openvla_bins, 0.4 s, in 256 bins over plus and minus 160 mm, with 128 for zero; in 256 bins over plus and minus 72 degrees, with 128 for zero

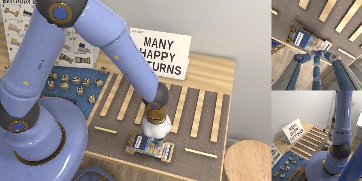R 71 168 898, 8 62 78, 95 18 -24, 0, tips 0 -7 147, 7 4 147, -8 5 147. Base. Camera 896, -7 -62 -78

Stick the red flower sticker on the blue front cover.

96 130 135 128 128 128 0 128 128 128 128 128 128 128 128 128 128 128 128
